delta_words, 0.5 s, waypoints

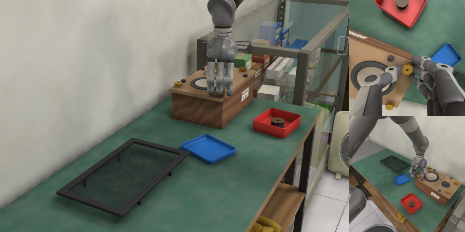R 152 535 1422, 0 100 -4, -17 -4 -98, 26, tips 0 -24 176, 30 19 178, 0 25 178, -30 18 178. Base. Camera 683, 0 41 91, 100 1 0

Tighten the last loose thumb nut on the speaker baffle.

R right 0 cw 17 close 17t500511496i500497499m500492498r500497498 B500500500
